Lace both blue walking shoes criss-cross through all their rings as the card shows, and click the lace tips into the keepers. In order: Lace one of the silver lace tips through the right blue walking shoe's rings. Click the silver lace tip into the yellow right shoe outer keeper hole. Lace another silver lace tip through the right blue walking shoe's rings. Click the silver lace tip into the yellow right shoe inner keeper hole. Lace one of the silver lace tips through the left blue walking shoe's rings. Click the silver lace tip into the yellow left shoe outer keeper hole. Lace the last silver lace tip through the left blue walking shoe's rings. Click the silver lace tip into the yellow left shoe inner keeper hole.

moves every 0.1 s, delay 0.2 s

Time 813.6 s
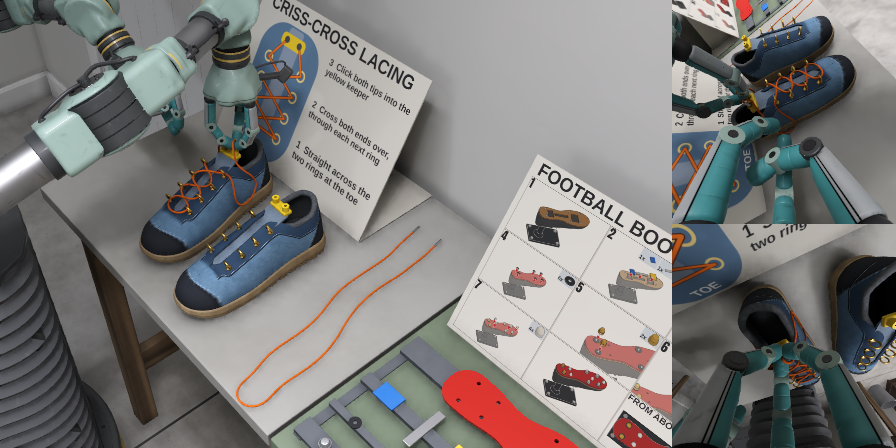C544 R453712523496599489481489402001t500490647i508500645m493499645e419657468 L425711532555564446427506432021t500472602i512493646m488493647e336691601

R499506499 Lt500500498
Rt500506497i496503498m504504498 Lt500501498
Rt500509495i492505497m506506497
Rt500512493i489507496m509508496
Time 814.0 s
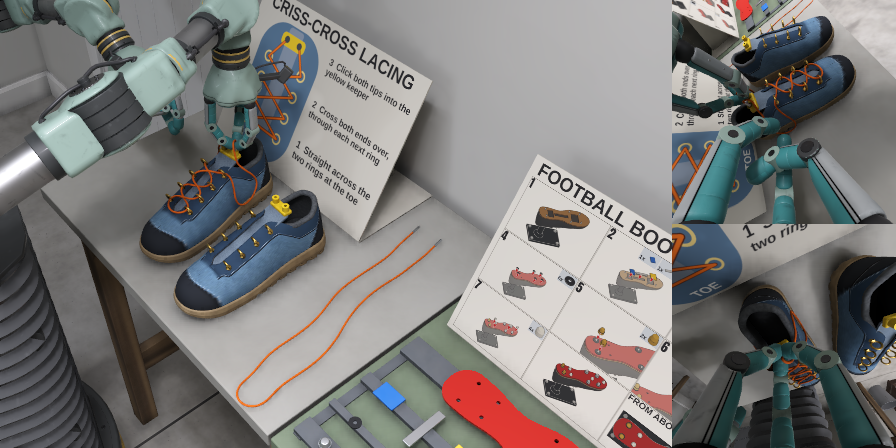C544 R453712523496599489481489402000t500491647i508500645m493499645e419657468 L425710532555564446427506432022t500471602i512493646m488493647e336691601

Rt500512492i485506495m513506495
Rt500511493i483503494m516502494 Lt500499501
Rt500508495m515500495 Lt500499502
hold
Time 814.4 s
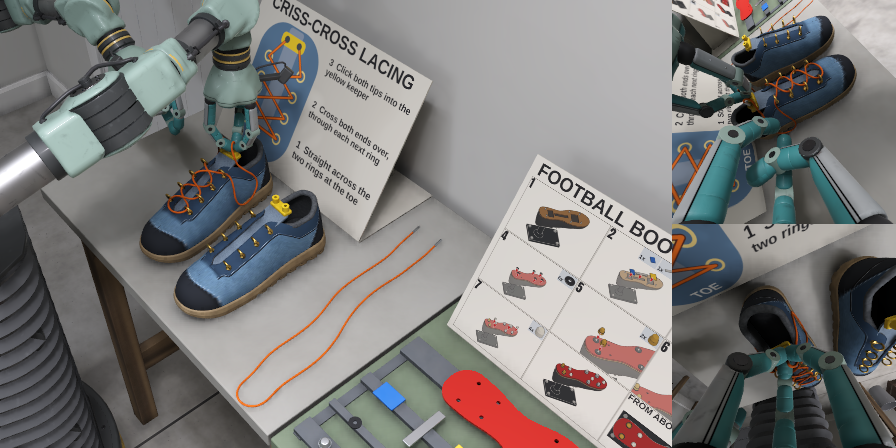C544 R453713523497599489481489402000t500497643i507505645m492507645e419657468 L425711532555564446427506432021t500472601i512493646m488493647e336691601

R498502496
R498501496t500497502i496494498m505492497
R498500496i493491497 Lt500500499
R498499497t500494504i491489495 Lt500501498
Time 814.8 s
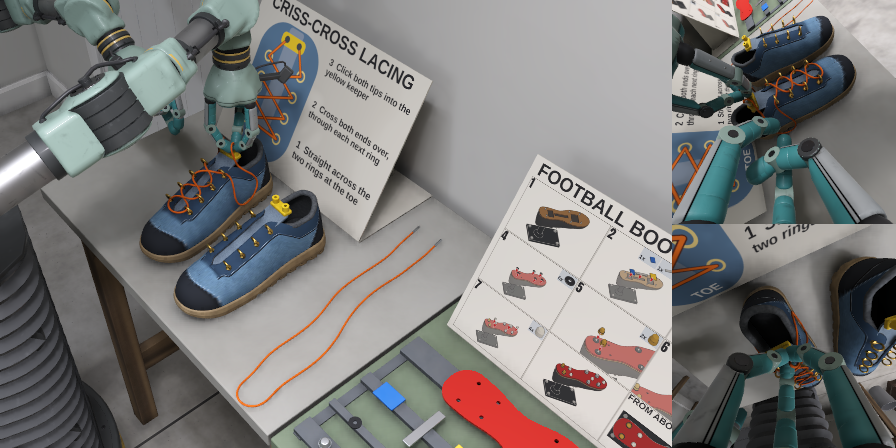C544 R453713523497599489482489402000t500499642i507506645m492509647e419657468 L425710532555564446427506432022t500471603i512493646m488493647e336691601

R498498498t500495503i489490494m505495497
Rt500499501i487492491m505496497
Rt500503498i485495490m505496497
Ri497503498 Lt500499501
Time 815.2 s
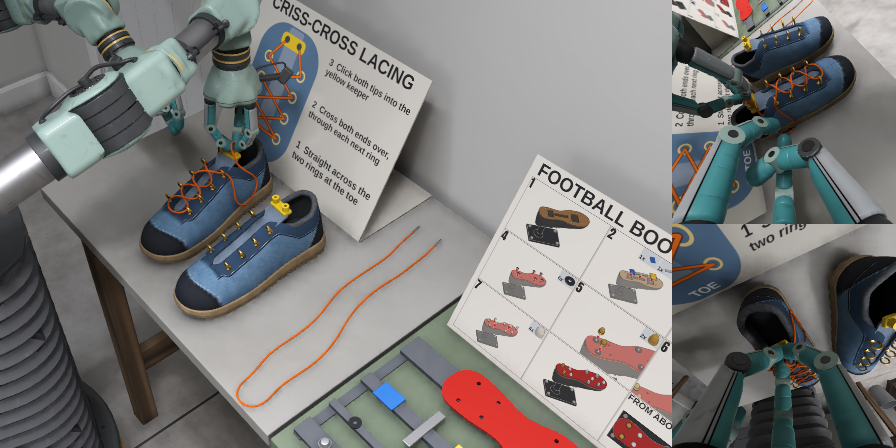C544 R453712523496599489481489402000t500492647i507500646m491503647e419657468 L425710532555564446427506432021t500472601i512493646m488493647e336691601

Rm505496497 Lt500499502
Rt500504498m505495497
Ri495500498
Ri491499496m504494497
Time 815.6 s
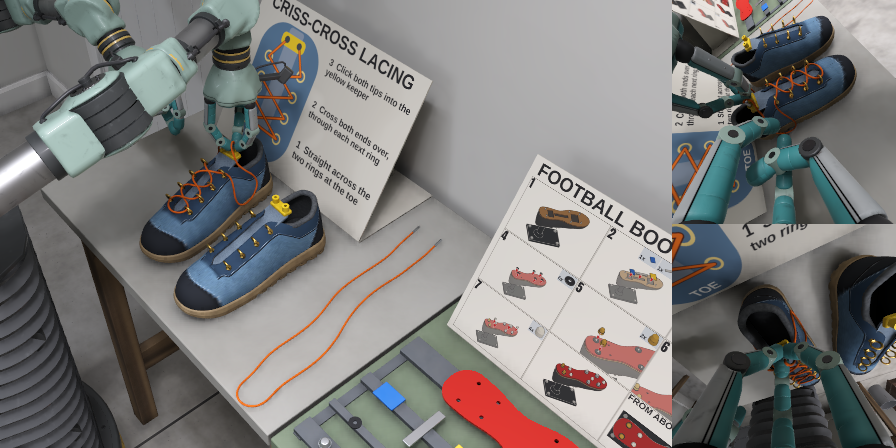C544 R453712523496599489481489402001t500492646i508502646m491502646e419657468 L425711532555564446427506432022t500472602i512493646m488493647e336691601

Ri487499494 Lt500501498
Ri484498492
Ri482497490
Rt500498500i489500493m499500499
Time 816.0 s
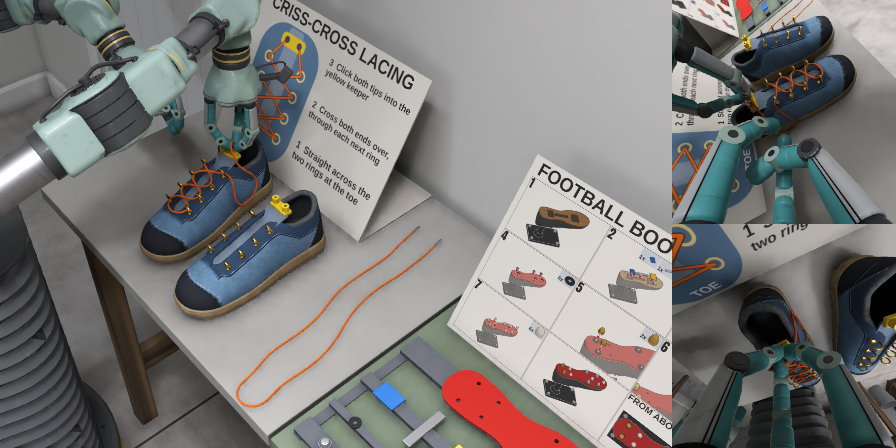C544 R453712523496599489482489402001t500492646i507503646m490501646e419656468 L425711532555564446427506432022t500472602i512493646m488493647e336691601

Rt500493500i504507499m493505499
Ri506507499m493506499 Lt500499501
Ri508504499m494508499 Lt500499502
Ri509502502m499503501
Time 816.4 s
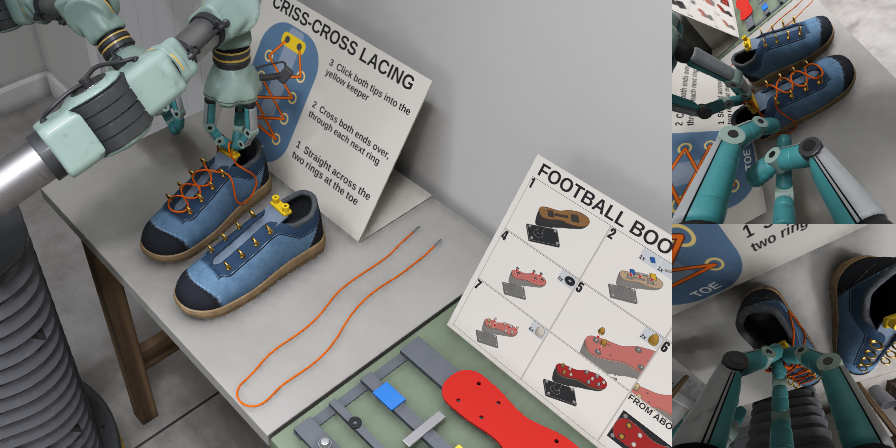C544 R453712523496599489481489402002t500490646i504504644m488500646e419656468 L425711532555564446427506432021t500472601i512493646m488493647e336691601

Ri505499503m502501501
Ri502499503m504500501
Lt500501498
hold
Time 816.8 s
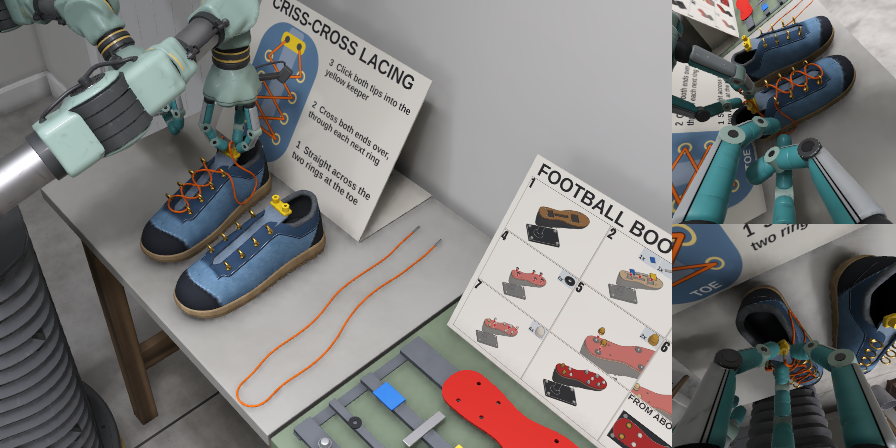C544 R453712523496599489481489402018t500485646i514509645m483507646e419656468 L425710532555564446427506432022t500471603i512493646m488493647e336691601

hold
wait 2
R498497498 Lt500499501
R498495498 Lt500499502
R498490498
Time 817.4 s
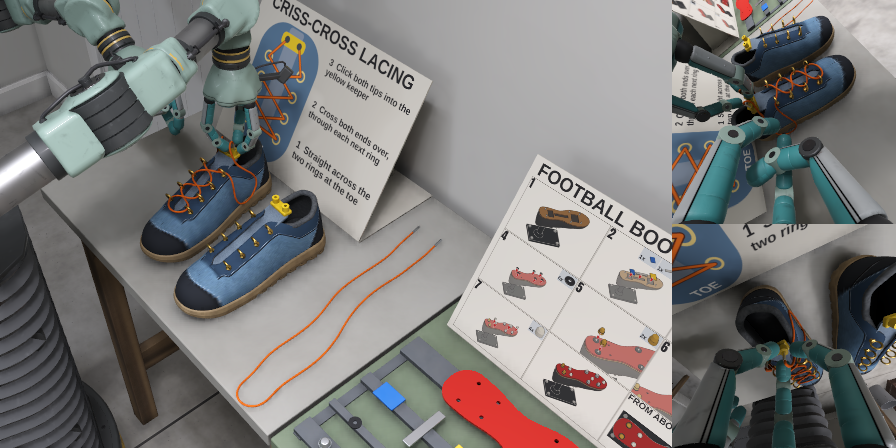C544 R453712523496599489481489402015t500485646i514508646m486507646e419656468 L425711532555564446427506432021t500472601i512493646m488493647e336691601

R498484497
R497476496
R496470495 Lt500501498
R495465494
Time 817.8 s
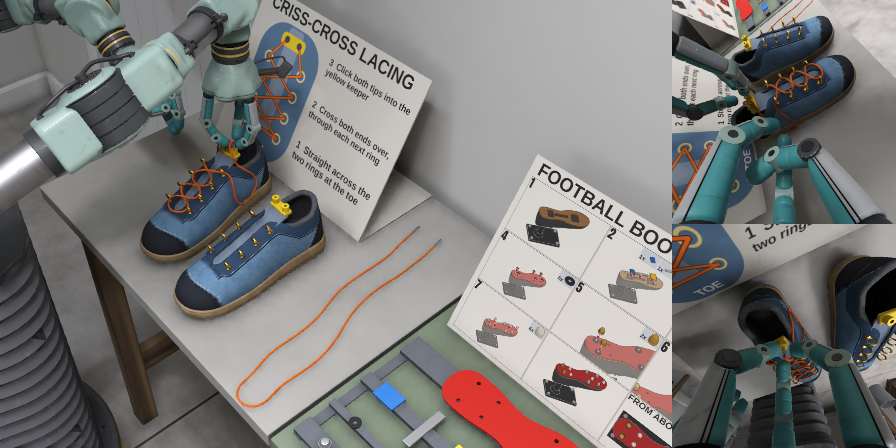C544 R453709523496599489481489402015t500485646i514508646m486507646e418655468 L425711532555564446427506432022t500471603i512493646m488493647e336691601

R495463494
R495469494
R495478494
R496487496 Lt500499501
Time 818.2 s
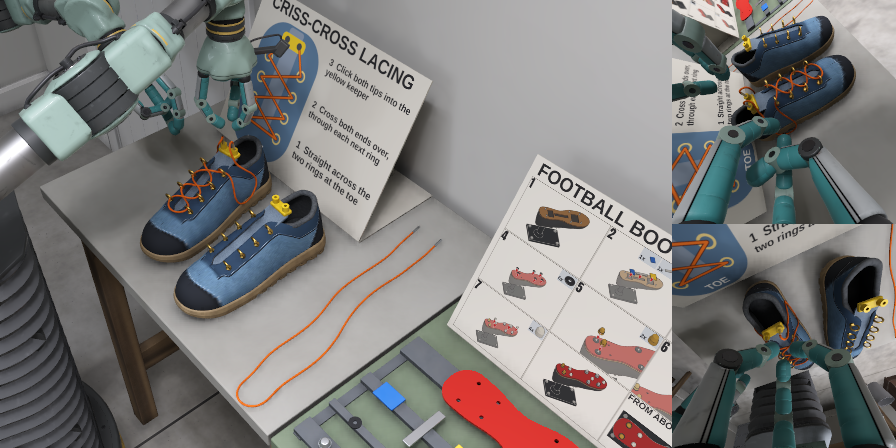C544 R452698522496599489481489402015t500485646i514508646m486507646e415650470 L425710532555564446427506432021t500472601i512493646m488493647e336691601

Lt500499502
R498498497
hold
hold
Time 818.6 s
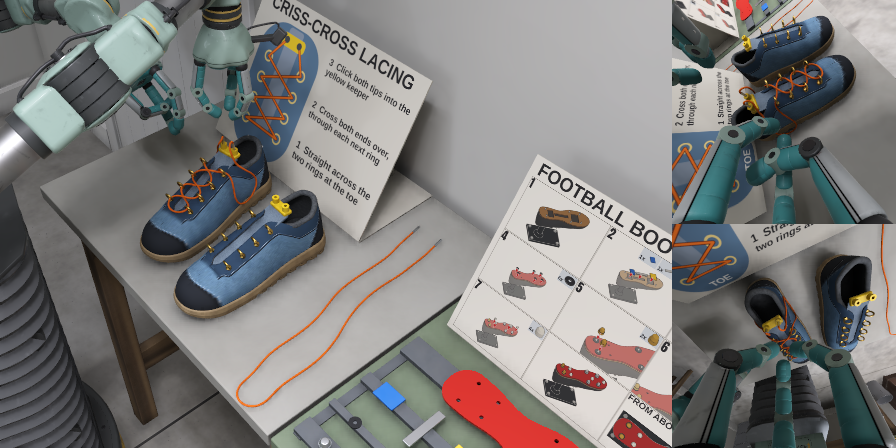C544 R451693522496599489482489402015t500485646i514508646m486507646e413648471 L425711532555564446427506432022t500472602i512493646m488493647e336691601

Lt500501498
hold
hold
Rt500520491i496498500m504499500
Rt500526483
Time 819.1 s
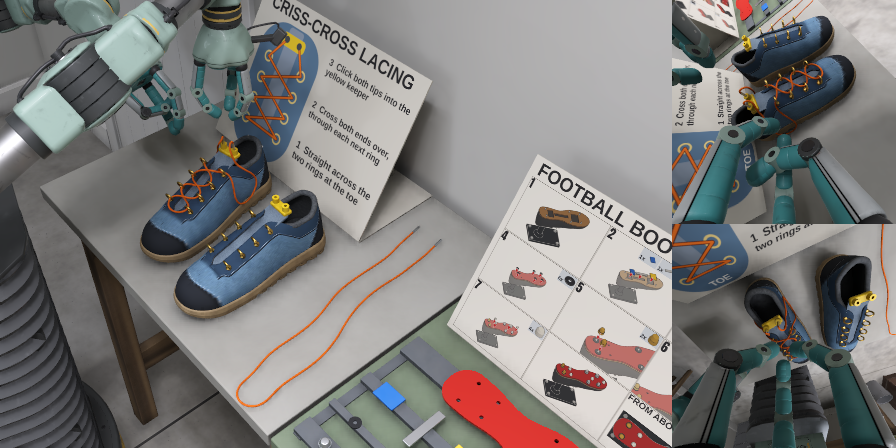C544 R451694521496599489481489402015t500485646i514508646m486507646e413647470 L425711532555564446427506432021t500472601i512493646m488493647e336691601

Rt500525480 Lt500499501
Rt500521480 Lt500499502
Rt500514486
hold
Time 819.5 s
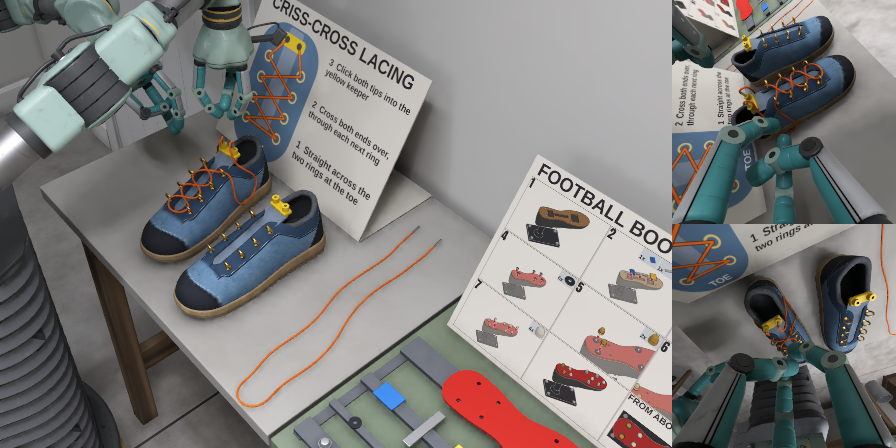C544 R451694521496599489481489402009t500512628i510506646m489506647e413647470 L425711532555564446427506432021t500472601i512493646m488493647e336691601

Rt500502494
Lt500501498
Rt500500497
Rt500500497
Rt500500496
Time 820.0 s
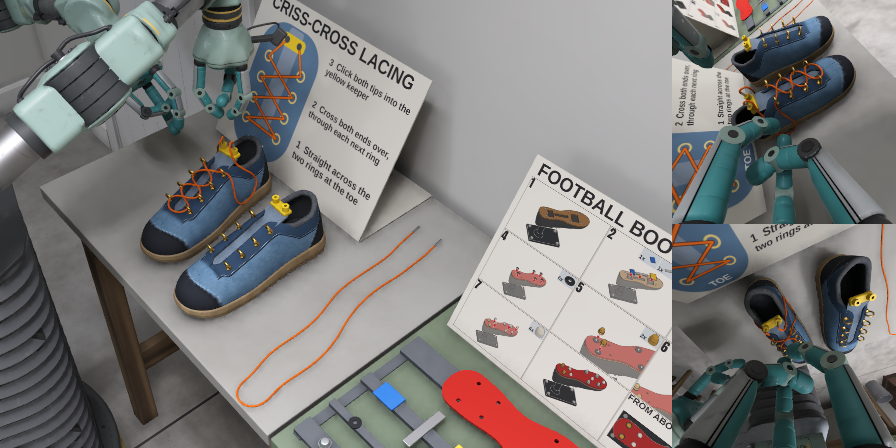C544 R451694521496599489481489402015t500524614i510506646m490506646e413647470 L425711532555564446427506432021t500472601i512493646m488493647e336691601

Rt500500496
Lt500499501
Lt500499502
R501499496501501499500 L499498498500500501500
R505498493502502499500 L499496498500500502500
R513498487504504497500 L499492496501500505500
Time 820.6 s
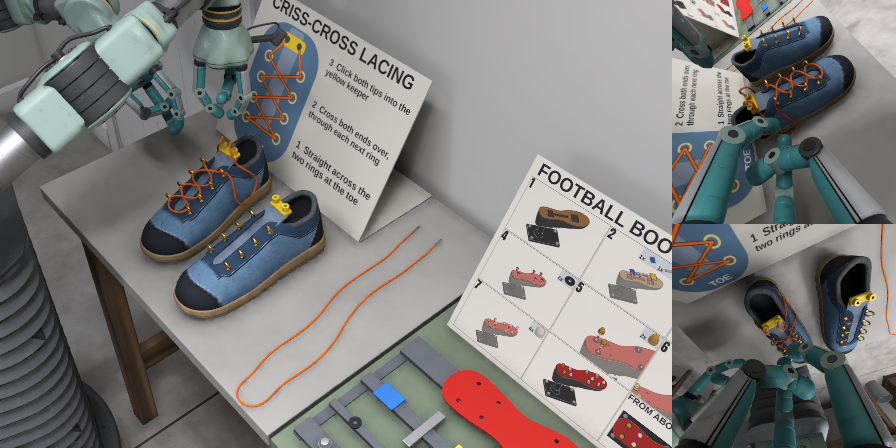C544 R451694521496599489481489402016t500524609i510506646m490506646e413647470 L425711532555564446427506432022t500472602i512493646m488493647e336691601

R522498481506507495500t500500501 L500489494501500509500t500501498
R533499474510510493500 L500485492502499513500
R543502468512513492500t500500502 L500483490502499518500
R549505464514515491500t500500502 L500481488503499522500
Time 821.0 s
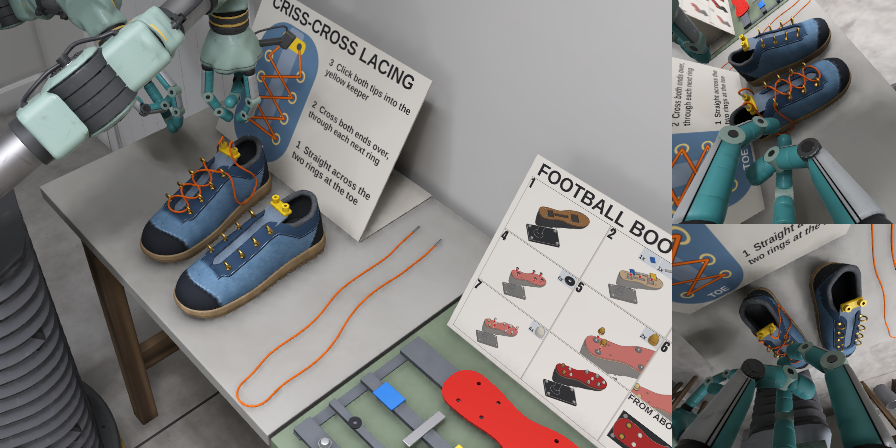C544 R456693518500600494476494403016t500524610i510506646m490506646e416646465 L424709531551568447427501432021t500472601i512493646m488493647e338688601

R553509462515515491500t500500502 L500481486504498525500
R554512462515515491500t500500502 L499482485505497526500t500499501
R554515462515515492500t500500502 L499483484506497527500t500499502
R553517462516515493500t500500502 L499486485506497526500
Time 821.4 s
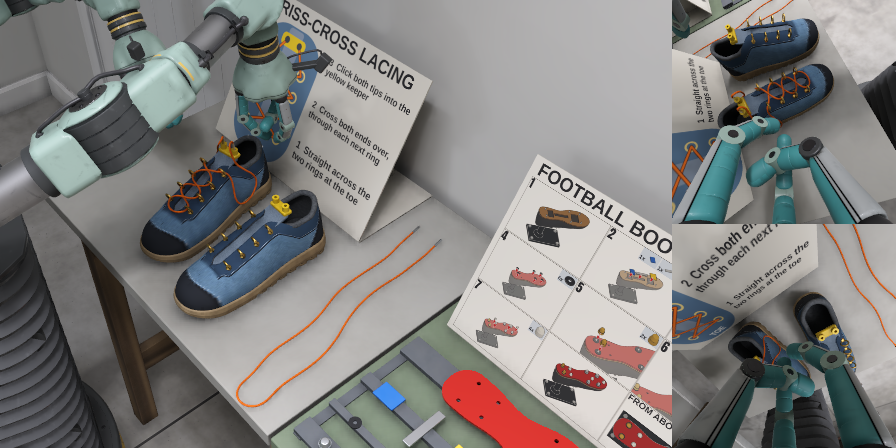C544 R471695509508599506462509408016t500524612i510506646m490506646e425647447 L424704528536578449429488431021t500472601i512493646m488493647e347678596

R553519462516514494500 L500489485506497524500
R549519465515513494500t500500499 L500491487506497521500
R543518469513512495500 L499493489506497518500t500500498
R532513476511509496500 L499495492505498513500t500501498
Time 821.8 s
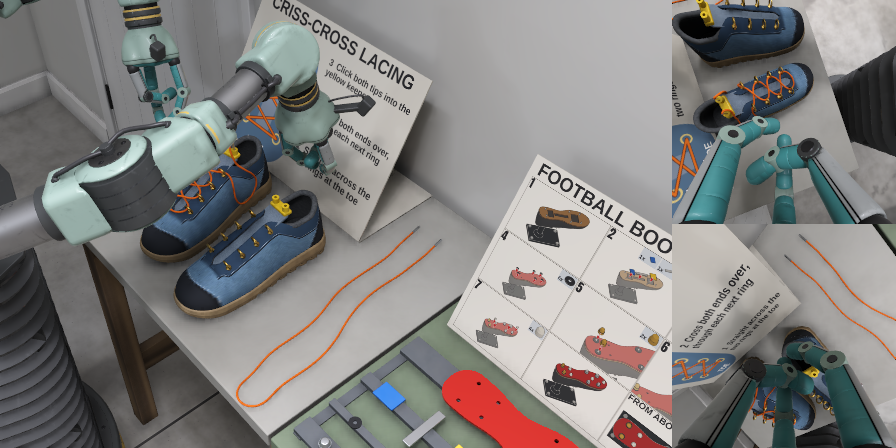C544 R492702495520595523448530420016t500524614i510506646m490506646e432654430 L424700523510589456438471427022t500471603i512493646m488493647e359666586

R522509484508506497500 L498497494503499509500
R512505491t500500501
R505502496
Rt500500501 L499498500500500501500t500499501
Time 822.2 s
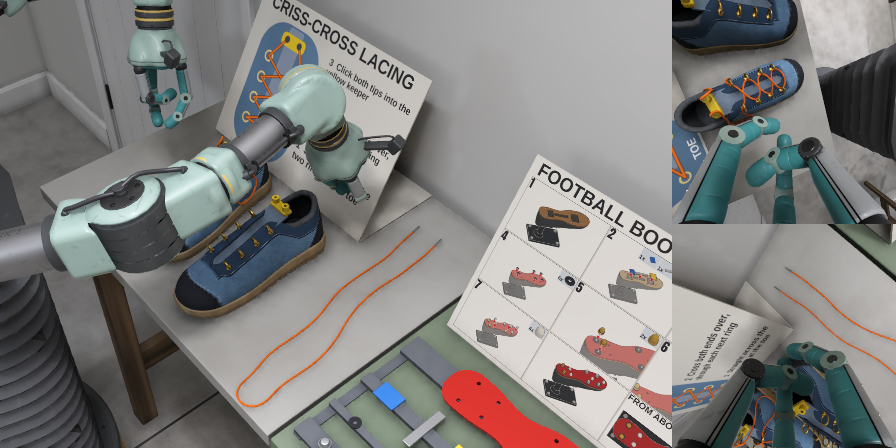C544 R503706487527591532442541430016t500524613i510506646m490506646e435661421 L423699520497592461445466424021t500472601i512493646m488493647e365660578

Lt500499502
hold
hold
Rt500500499
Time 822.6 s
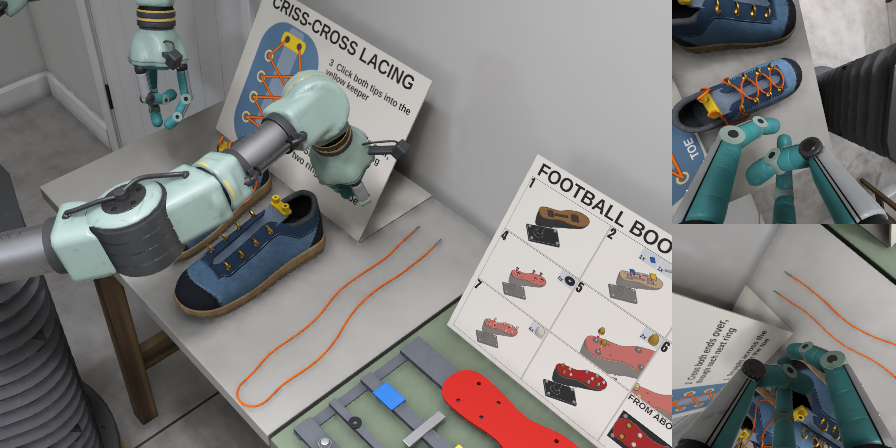C544 R504707487527591532442542431016t500524614i510506646m490506646e436662420 L423698520495592461445465424022t500471602i512493646m488493647e366659577

Lt500501498
R498498501t500500501 L498499500
R498498502t500500501 L497499501
hold
R497498502 L498499501
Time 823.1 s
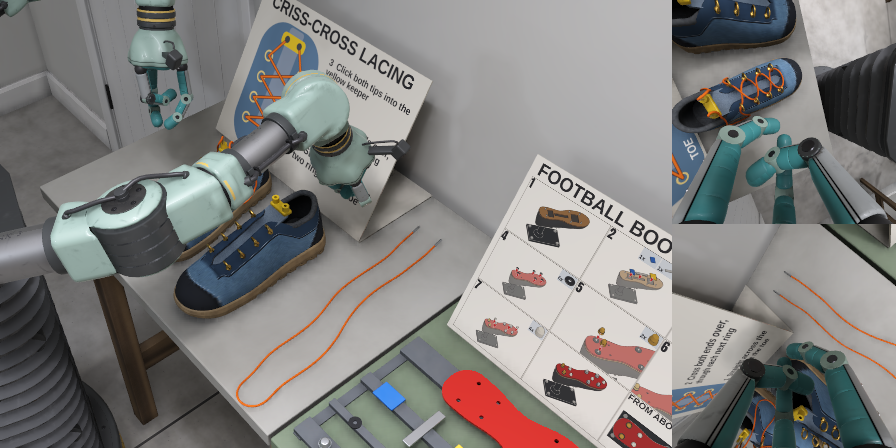C544 R504707487527591532442542431016t500524614i510506646m490506646e436662420 L423698520495592461445465424021t500472601i512493646m488493647e366659577

Lt500499501
Lt500499502
Rt500500499
hold
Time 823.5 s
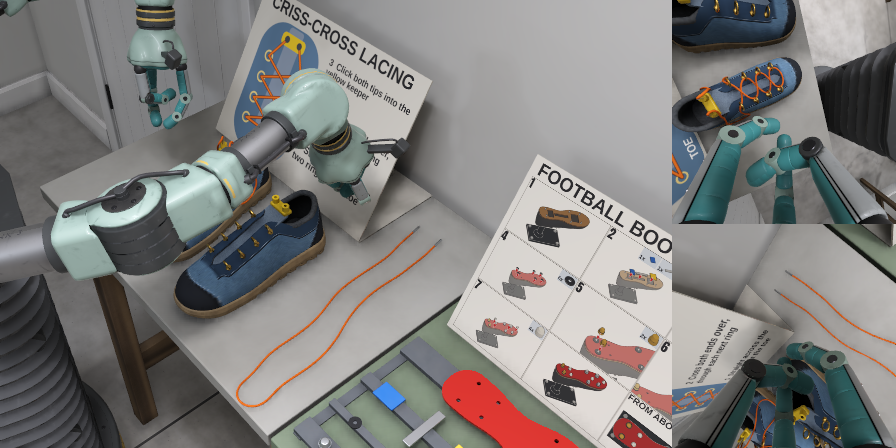C544 R504707488527591532442542431016t500524614i510506646m490506646e436662421 L423698521495592461445465424021t500472601i512493646m488493647e366659577

Rt500500501 B502496503
Rt500500501 Lt500501498 B507485511
B514470521
R503502496 B520458530
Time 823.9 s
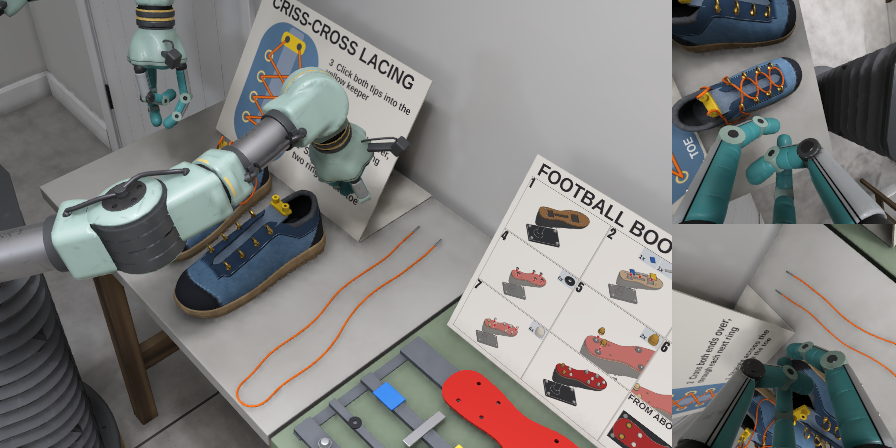C544 R504706488527591532442542430016t500524614i510506646m490506646e436662421 L423698521495592461445465424022t500471603i512493646m488493647e366659577

B523452534
B524451534
Rt500500499 Lt500499501 B521457531
Lt500499502 B516468524
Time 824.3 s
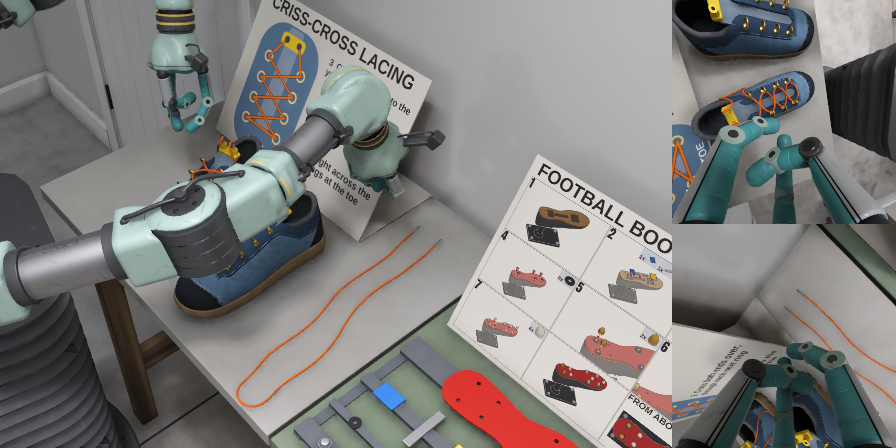C544 R516707491524591534447542426016t500524615i510506646m490506646e453662420 L432699518498592461452465420021t500472601i512493646m488493647e371659569

Rt500500501 B509482514
hold
hold
Rt500500499 Lt500501498
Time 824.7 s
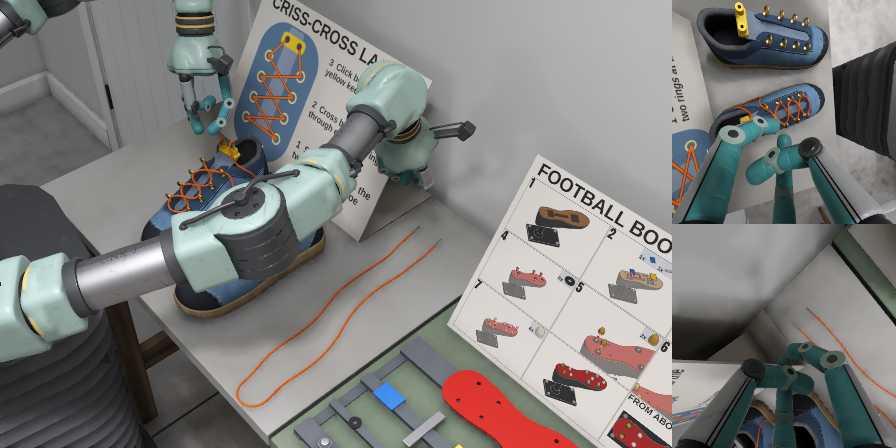C544 R526707496522591536453542423016t500524614i510506646m490506646e468661420 L441699516501592461458465416022t500471602i512493646m488493647e375659564

Rt500500499
hold
hold
hold
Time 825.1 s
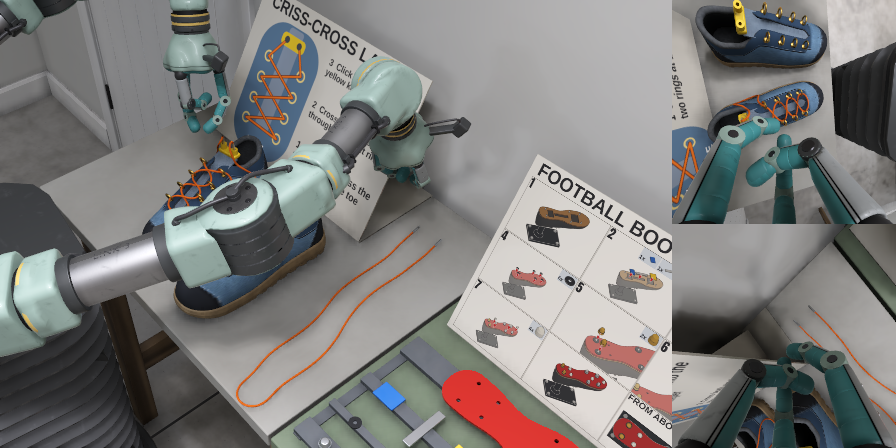C544 R525706496522591536453542422016t500524614i510506646m490506646e468662420 L440698517501592461458465416021t500472601i512493646m488493647e375659564

Lt500499501
Lt500499502
hold
hold
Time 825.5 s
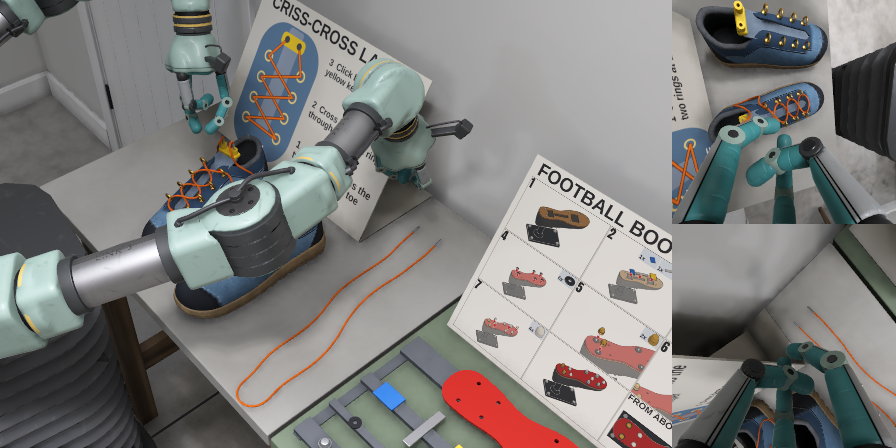C544 R525707496522591536453542423016t500524614i510506646m490506646e468662420 L440698516501592461458465416021t500472601i512493646m488493647e375659564

R499503496
R499508493 Lt500501498
R500521490
R500534490
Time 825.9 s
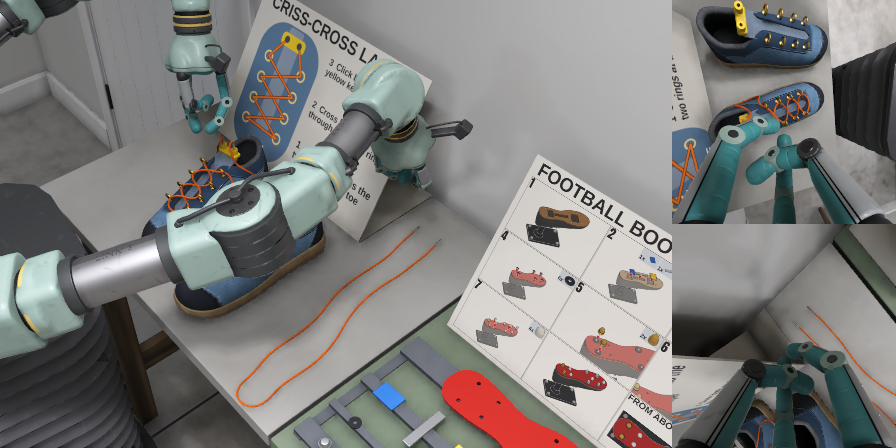C544 R525707496522591536453542422016t500524614i510506646m490506646e468662420 L440698516501592461458465416022t500471603i512493646m488493647e375659564

R500547494
R499553500
R497548505 Lt500499501
R496538508 Lt500499502
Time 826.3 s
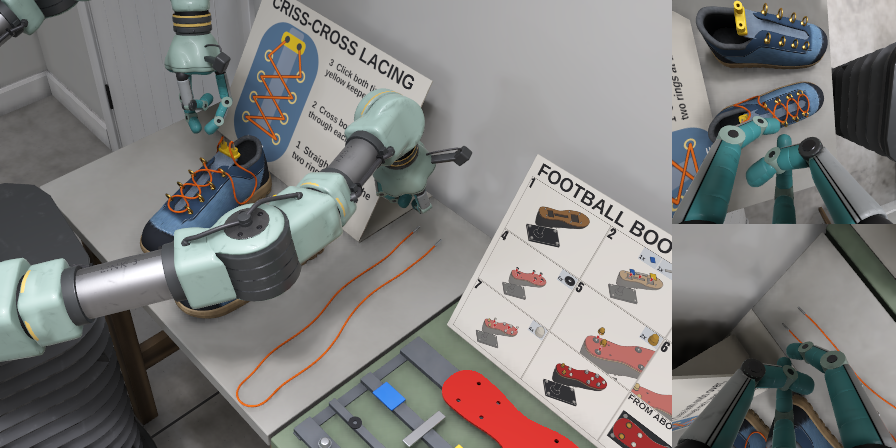C544 R526719493522591536453542422016t500524614i510506646m490506646e470667415 L440698516501592461458465416021t500472601i512493646m488493647e375659564

R496524508
R497514506
hold
R498501501 Lt500501498
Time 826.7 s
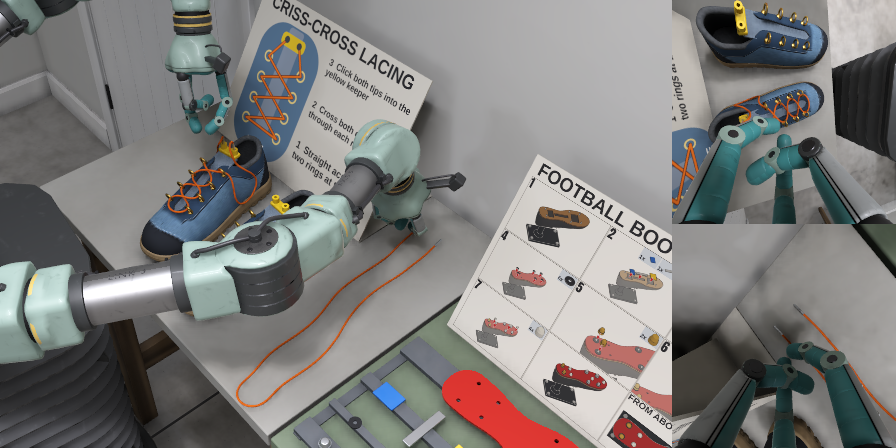C544 R525732496522591536453542422016t500524614i510506646m490506646e471675416 L440698516501592461458465416022t500471603i512493646m488493647e375659564

hold
R498499500
hold
hold
Lt500499501
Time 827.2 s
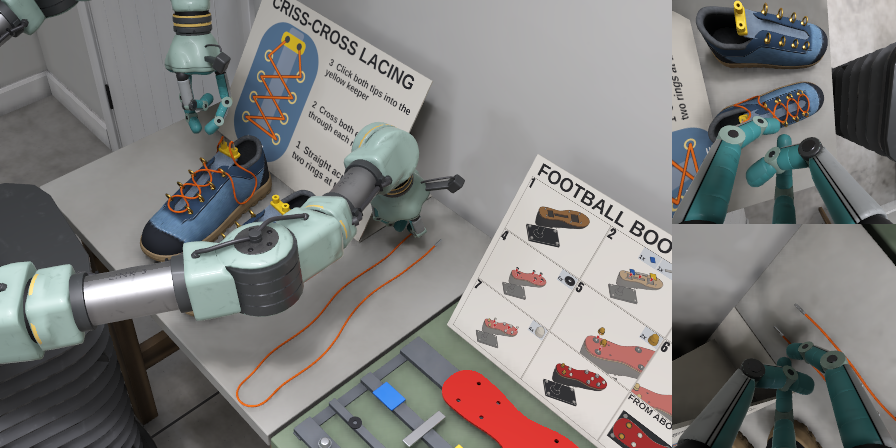C544 R525733496522591536453542423016t500524614i510506646m490506646e471676417 L440698516501592461458465416021t500472601i512493646m488493647e375659564

Lt500499502
R499500501
R500503503
R502507507
R505511510500501500500 Lt500500498
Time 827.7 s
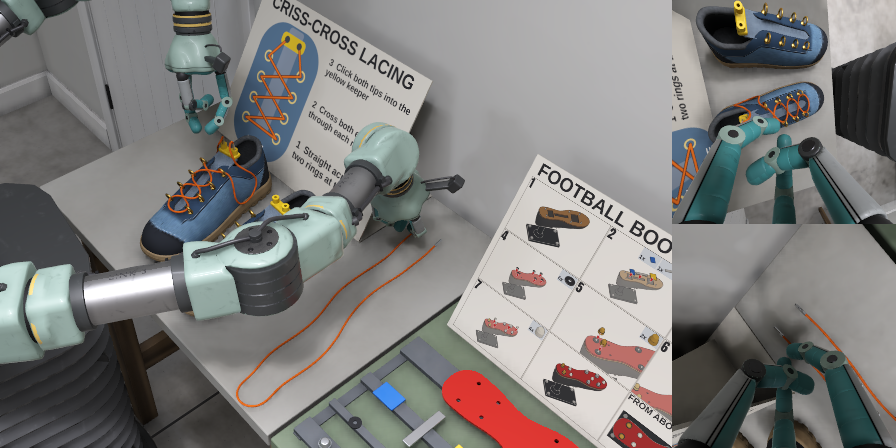C544 R525733496522591536453542423016t500524614i510506646m490506646e471676417 L440698516501592461458465416022t500471602i512493646m488493647e375659564

R506513512 Lt500501498
R506513512
R504512509
R502509506
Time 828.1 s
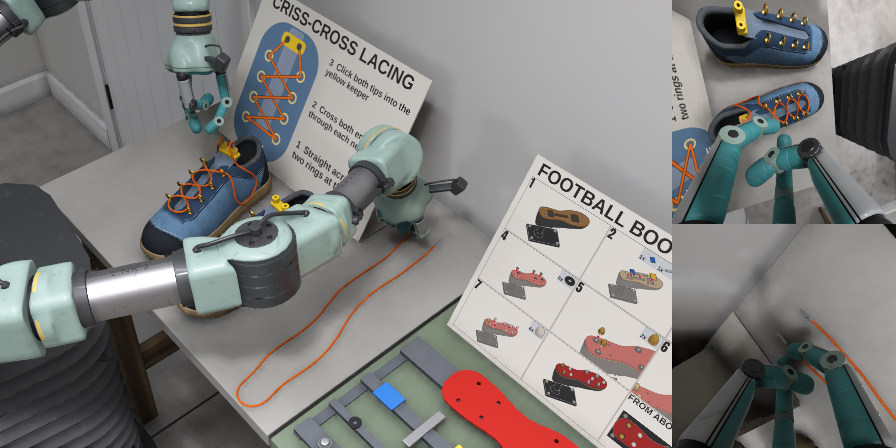C544 R527737500522591536452542423016t500524614i510506646m490506646e470679422 L440698516501592461458465416021t500472601i512493646m488493647e375659564

R500506503 Lt500499501
R499505501 Lt500499502
R499505500
R498504500
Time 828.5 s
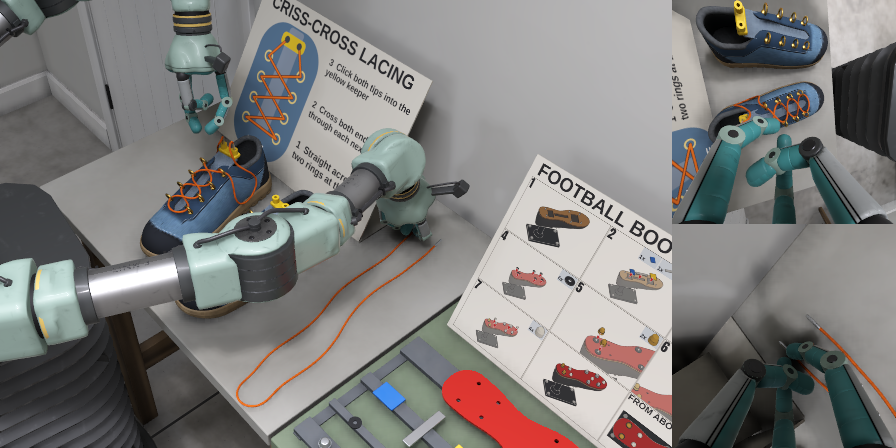C544 R529741502522591536452542423016t500524614i510506646m490506646e469682427 L440698516501592461458465416021t500472601i512493646m488493647e375659564

hold
R498501499i501500501 Lt500501498
Rm499500501
Ri502501502m498501502
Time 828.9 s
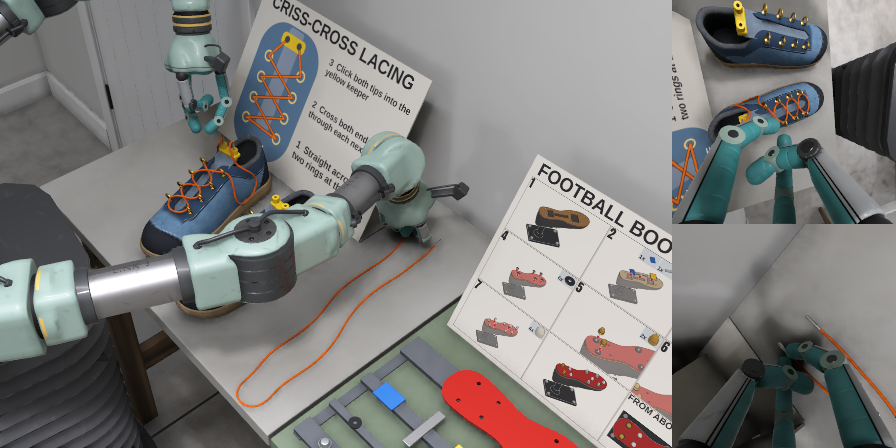C544 R529742502522591536452542423015t500524614i510505646m491506646e469683428 L440698516501592461458465416022t500471603i512493646m488493647e375659564

Rm497501503
Ri503503503m497502503
Ri494497498m506497498 Lt500499501
Ri490495495m510495495 Lt500499502
Rt500500497m509496495
hold
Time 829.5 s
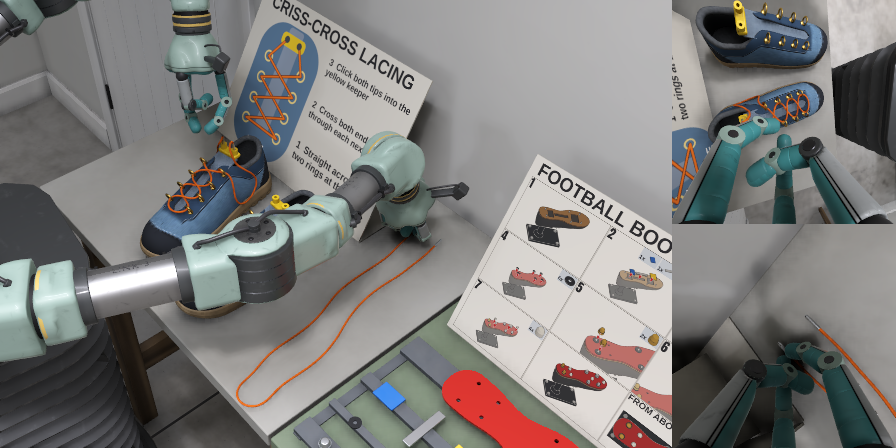C544 R529742502522591536452542423011t500524614i507504646m493504646e469683428 L440698516501592461458465416021t500472601i512493646m488493647e375659564

hold
Ri494499498 Lt500501498
Rt500500501
hold
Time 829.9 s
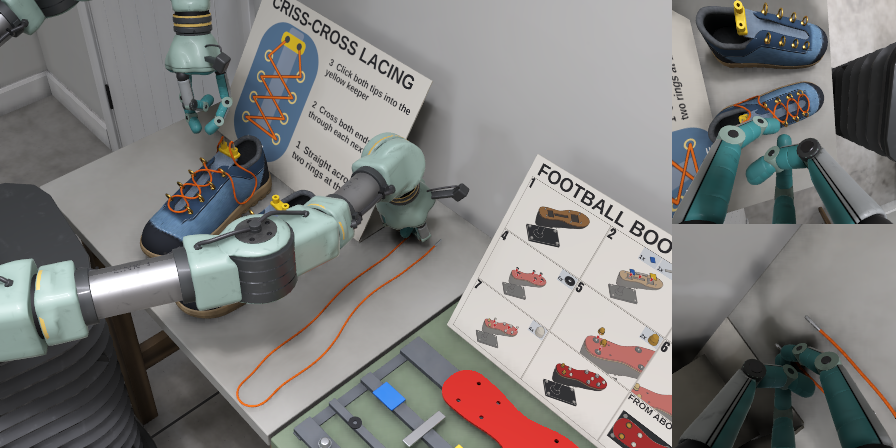C544 R529743502522591536452542423007t500524611i505501645m495501645e469683428 L440698516501592461458465416022t500471603i512493646m488493647e375659564

Rt500500502
Rt500500501i495500497
Lt500499501
Lt500499502
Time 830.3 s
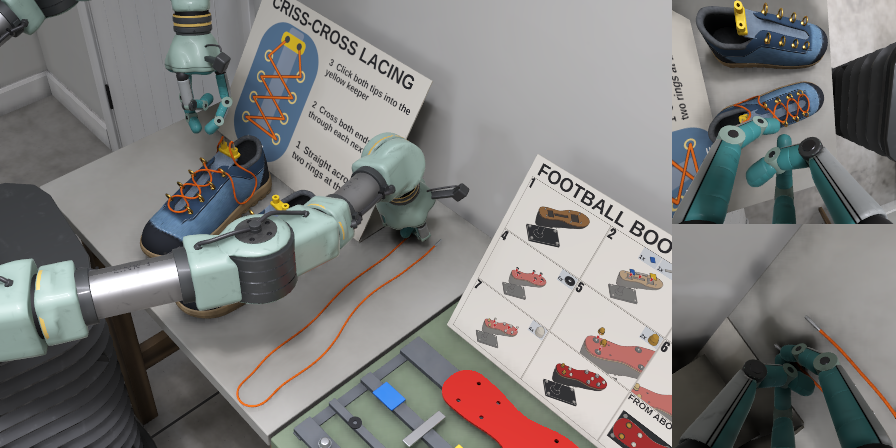C544 R529743502522591536452542423007t500524613i505501645m494501645e469683428 L440698516501592461458465416021t500472601i512493646m488493647e375659564

hold
hold
Rt500500498i495500496m506500496
Rt500500499i493500495m508501494 Lt500501498
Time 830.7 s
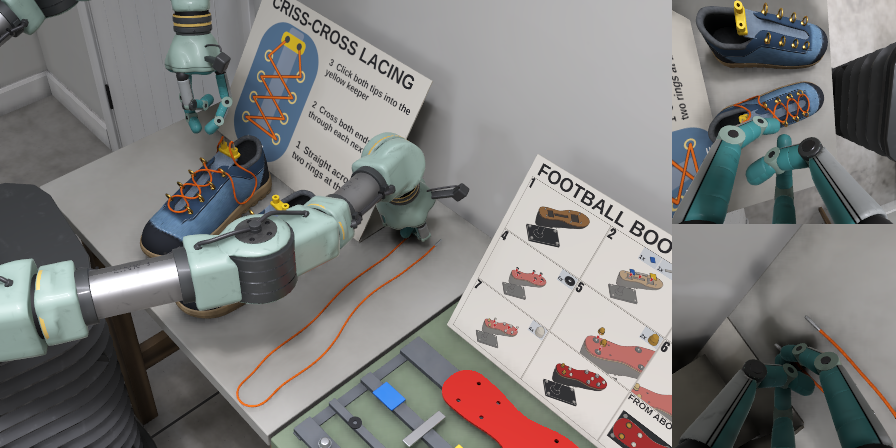C544 R529743502522591536452542423007t500524613i505501645m495501645e469683428 L440698516501592461458465416022t500471603i512493646m488493647e375659564

Ri492501494m510501494
Rt500500501i489500492m512501492
Rt500500502i486499492m515499492
Rt500500501i484498492m517498491
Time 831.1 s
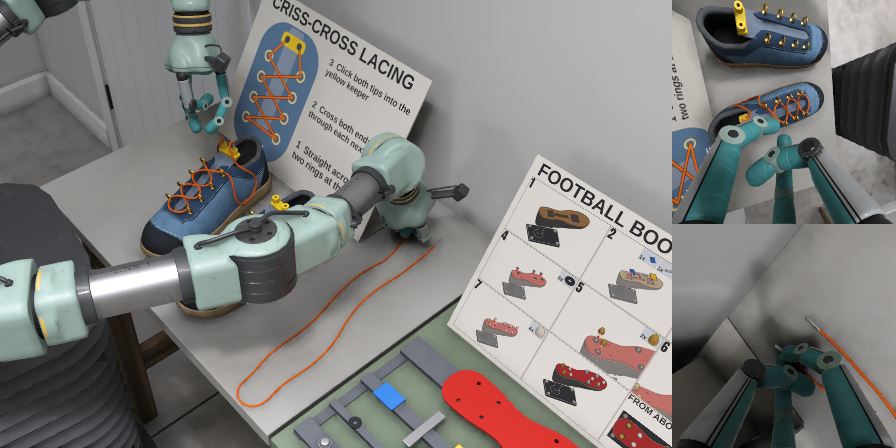C544 R529743502522591536452542423008t500524612i506503644m495502644e469683428 L440698516501592461458465416021t500472601i512493646m488493647e375659564

Lt500499501
Lt500499502
hold
hold
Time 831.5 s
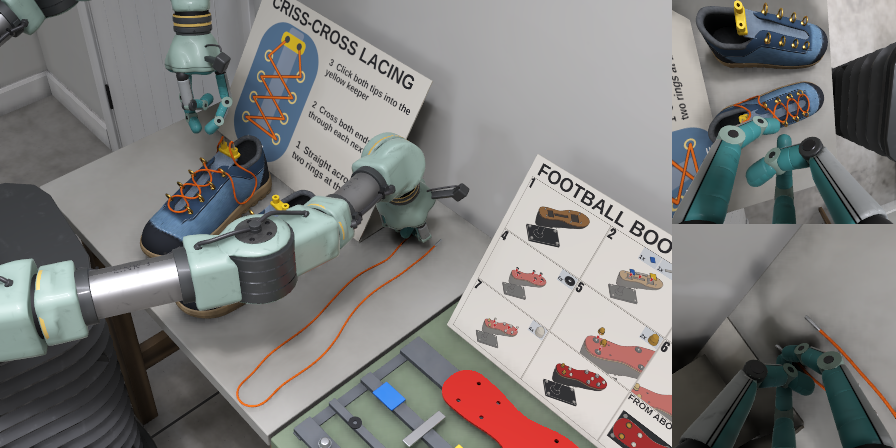C544 R529743502522591536452542423008t500524613i506503644m495503644e469683428 L440698516501592461458465416021t500472601i512493646m488493647e375659564

R498497499
R498495499 Lt500501498
R499490496
R498484492
